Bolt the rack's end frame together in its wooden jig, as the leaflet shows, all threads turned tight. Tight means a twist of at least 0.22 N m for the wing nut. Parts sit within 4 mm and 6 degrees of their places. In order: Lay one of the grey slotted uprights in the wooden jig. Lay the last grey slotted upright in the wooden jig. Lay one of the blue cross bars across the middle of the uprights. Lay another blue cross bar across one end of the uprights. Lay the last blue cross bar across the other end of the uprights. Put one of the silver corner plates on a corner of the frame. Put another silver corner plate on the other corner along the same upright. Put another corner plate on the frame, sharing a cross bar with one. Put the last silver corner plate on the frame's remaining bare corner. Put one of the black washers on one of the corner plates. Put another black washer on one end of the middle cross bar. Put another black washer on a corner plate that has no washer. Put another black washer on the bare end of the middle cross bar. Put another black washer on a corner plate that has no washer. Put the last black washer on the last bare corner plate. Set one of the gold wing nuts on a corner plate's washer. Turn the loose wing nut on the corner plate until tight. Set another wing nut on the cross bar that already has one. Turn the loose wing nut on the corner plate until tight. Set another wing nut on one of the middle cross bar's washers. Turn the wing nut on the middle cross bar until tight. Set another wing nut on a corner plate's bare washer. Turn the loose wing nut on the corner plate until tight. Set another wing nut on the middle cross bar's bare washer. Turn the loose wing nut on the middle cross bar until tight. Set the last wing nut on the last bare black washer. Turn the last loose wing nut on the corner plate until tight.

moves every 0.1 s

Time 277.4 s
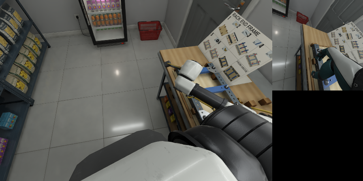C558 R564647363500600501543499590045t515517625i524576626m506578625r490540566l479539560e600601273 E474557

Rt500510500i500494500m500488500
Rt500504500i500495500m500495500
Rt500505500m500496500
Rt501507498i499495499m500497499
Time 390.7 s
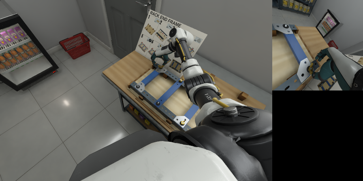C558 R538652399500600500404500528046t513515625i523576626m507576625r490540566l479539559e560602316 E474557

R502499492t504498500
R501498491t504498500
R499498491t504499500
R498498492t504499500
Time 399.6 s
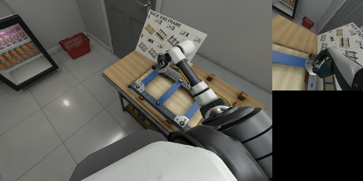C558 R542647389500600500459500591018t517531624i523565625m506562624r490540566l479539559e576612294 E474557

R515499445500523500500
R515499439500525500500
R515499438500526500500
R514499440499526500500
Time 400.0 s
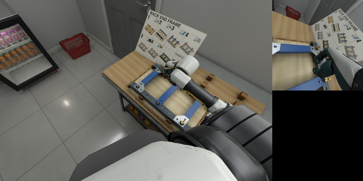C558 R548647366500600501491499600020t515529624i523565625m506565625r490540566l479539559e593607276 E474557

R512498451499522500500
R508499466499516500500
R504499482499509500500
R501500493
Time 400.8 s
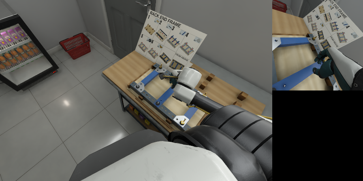C558 R552647353500600501511499599020t515529624i523565625m506565625r490540566l479539559e603599268 E474557

hold
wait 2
R497500501
R497501502
hold
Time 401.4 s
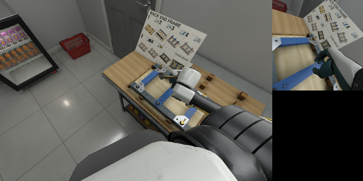C558 R551647354500600501511499599020t515529624i523565625m506565625r490540566l479539559e601601267 E474557

hold
R498499500
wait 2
B495501493
B484502480
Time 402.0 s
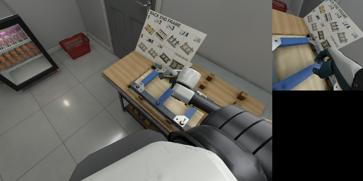C558 R551648354501600500511500599020t515529624i523565625m506565625r490540566l479539559e601602266 E474557

B471504465
B460506451
B451509439
B444510431
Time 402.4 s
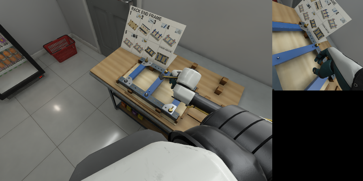C558 R551648352500600500511500599020t515529624i523565625m506565625r490540566l479539559e602601265 E474557

R498497499500500500500 B441511426
B441511425
R497500502 B442511427
B447510434
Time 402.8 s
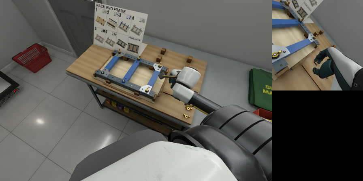C557 R551647354500600500511500599020t515529624i523565625m506565625r490540566l479539559e600602268 E474557

B454508442
B465506456
B476504469
B489502485
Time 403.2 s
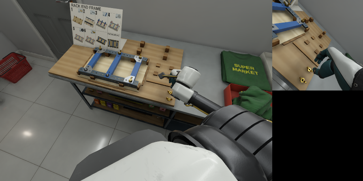C557 R551647355500600501511499599020t515529624i523565625m506565625r490540566l479539559e599603270 E474557

hold
hold
hold
R499498497
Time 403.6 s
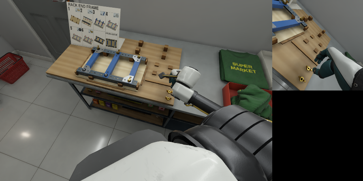C558 R551648354500600500511500599020t515529624i523565625m506565625r490540566l479539559e601602267 E474557

hold
hold
hold
hold
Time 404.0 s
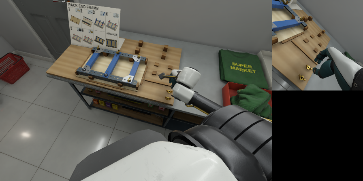C557 R551647354500600500511500599020t515529624i523565625m506565625r490540566l479539559e601602268 E474557

R499514502
R500528502500499500500
R501537502
R501536502500499500500
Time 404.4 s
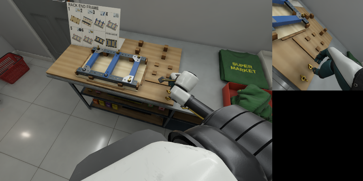C558 R552656354500600500510500599020t515529624i523565625m506565625r490540566l479539559e594610262 E474557

R500530501
R499522501
R499515500
R499512500
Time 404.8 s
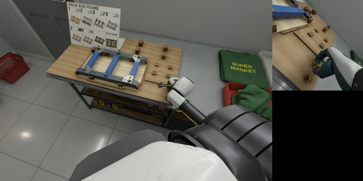C558 R552667355500600500510500600020t515529624i523565625m506565625r490540566l479539559e587616259 E474557

R499507500
hold
hold
Rt501506500i500495500m500496500
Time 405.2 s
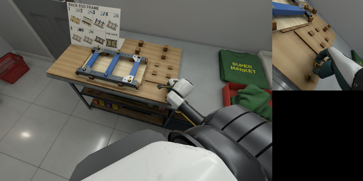C558 R552668355500600500509500600020t515529624i523565625m506565625r490540566l479539559e586617258 E474557

hold
Ri500495500m500495500
R499501500t500506500i500495500m500495500
Rt500506500i500495500m500495500
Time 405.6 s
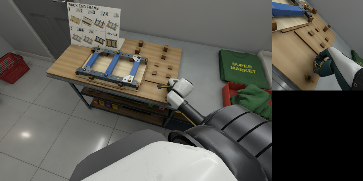C557 R552668355500600500509500600012t515532625i523559626m506559625r490540566l479539559e586617258 E474557

Rt500502499i500494500m500501500
Rt501508498i500497499m500498499
Rt501513495i499496497m500495497r500501498l500500498
Rt502518494i498494497m500493497r500500497
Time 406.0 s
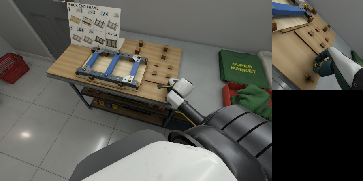C557 R552668355500600500509500600010t515533625i524557626m506558625r490540565l479539559e586617258 E474557

Rl501500497
Rr500500497
Rt502515495i499492497r500500497l501501497
Rr500500497
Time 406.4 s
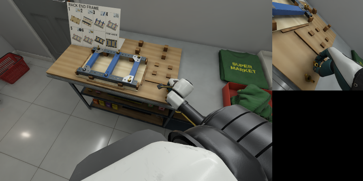C557 R552668355500600500509500600008t515535624i523558626m507558625r491540562l480539556e586617258 E474557

hold
R499499500r499500497l500500498
R498496501
R498490501
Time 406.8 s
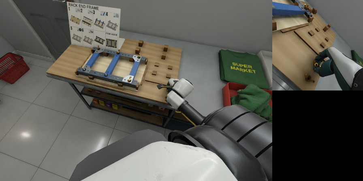C558 R552668355500600500510500600008t515535624i524557625m507558625r490540558l479540553e586617258 E474557

R498483501t502511497i498495498m499496498r500501498l500501499
R498473500l500501499
R499462500
R499455500i499494498r500502499l500501499
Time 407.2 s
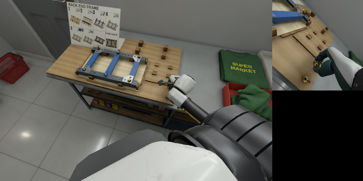C558 R552659355500600500510500600009t515535625i523558625m506558625r490540557l479541552e592612262 E474557

R499457500
R498470500t501513496i499492497m500495498
R498484501t501511497i499493498m500496499r499501500
hold
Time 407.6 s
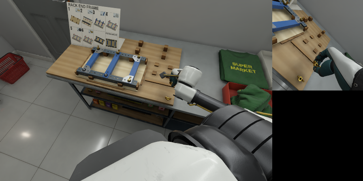C558 R552647355500600500510500600008t515535625i524558625m506559625r490542556l478542551e604597270 E474557

hold
Rm500495498
R498499500 B500500501
B504504509
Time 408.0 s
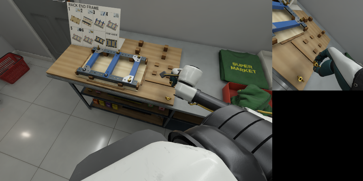C558 R552646355500600500510500600009t515535625i524558626m506559625r490543556l478542551e604596270 E474557

B510511524
B517520541
B522527555
B527532566
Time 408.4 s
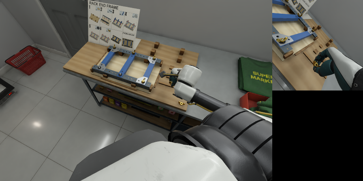C557 R551646355500600500510500600009t515535625i524558626m506559625r490543556l478542551e605598267 E474557

B528534570
B528534569
B525531563
B521526554
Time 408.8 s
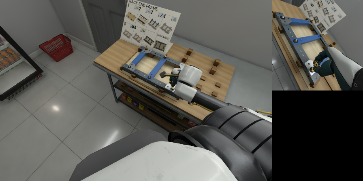C558 R552646354500600500510500600009t515535625i524558626m506559625r490543556l478542551e608597267 E474557

B515518539
B508510521
hold
hold
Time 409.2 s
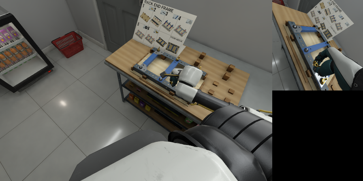C558 R553647355500600500510500600009t515535625i524558626m506559625r490543556l478542551e606595270 E474557

hold
hold
hold
hold
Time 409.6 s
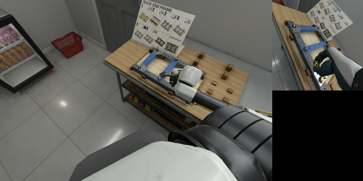C558 R552646355500600500510500600009t515535625i524558626m506559625r490543556l478542551e604596270 E474557

hold
hold
hold
R494498507500504500500
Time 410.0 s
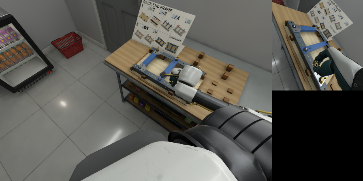C558 R552646355500600500510500600009t515535625i524558626m506559625r490543556l478542551e604596270 E474557

R487498514500508500500
R479499521500511500500
R475499525500513499500t502513496i498492497m500494497
R472500529500515499500t502514495
